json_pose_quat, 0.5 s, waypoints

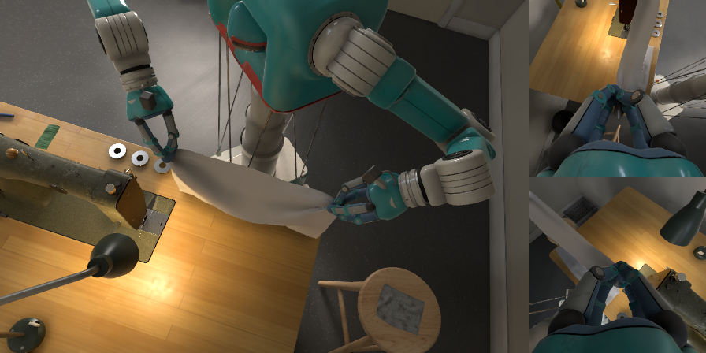R 384 237 1074, 3 74 -67, 68 -51 -53, 0, tips 0 -2 123, 5 0 127, 0 6 123, -7 0 122. L 148 470 1074, 63 -35 -69, 8 -86 51, 0, tips 0 0 121, 5 0 125, 0 -7 122, -7 0 122. Camera 414 576 1643, -28 -34 -90, -88 47 9
{"right": {"position": [0.384, 0.237, 1.074], "rotation": [0.371, -0.854, -0.327, -0.161], "gripper": 0.000, "thumb": [0.000, -0.002, 0.123], "index": [0.005, 0.000, 0.127], "middle": [0.000, 0.006, 0.123], "ring": [-0.007, 0.000, 0.122]}, "left": {"position": [0.148, 0.470, 1.074], "rotation": [0.236, 0.911, 0.124, 0.315], "gripper": 0.000, "thumb": [0.000, 0.000, 0.121], "index": [0.005, 0.000, 0.125], "middle": [0.000, -0.007, 0.122], "ring": [-0.007, 0.000, 0.122]}}

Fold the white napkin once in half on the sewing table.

{"right": {"position": [0.405, 0.258, 1.051], "rotation": [0.414, -0.837, -0.308, -0.184], "thumb": [0.000, 0.029, 0.094], "index": [-0.043, 0.000, 0.072], "middle": [0.000, -0.034, 0.077], "ring": [0.033, 0.000, 0.079]}, "left": {"position": [0.172, 0.495, 1.051], "rotation": [0.230, 0.913, 0.128, 0.311], "thumb": [0.000, -0.029, 0.094], "index": [-0.038, 0.000, 0.074], "middle": [0.000, 0.031, 0.079], "ring": [0.033, 0.000, 0.080]}}
